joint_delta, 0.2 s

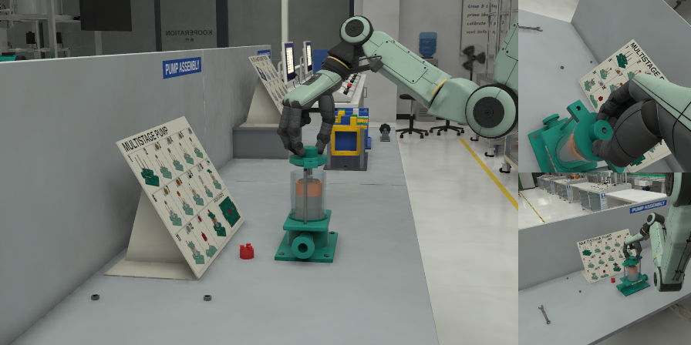R joints 31 16 105 33 -99 -51, 575 -157 223, 1 0 -100, 86 52 1, 28, tips 17 31 148, 31 78 150, 8 79 150, -13 51 68. Torso joints 828. Base. Camera 435 1216 448, 17 -96 -20, -98 -17 -1

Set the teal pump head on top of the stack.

R500499506500495503485t505532489i497483494m500484493r500500500 B500500500
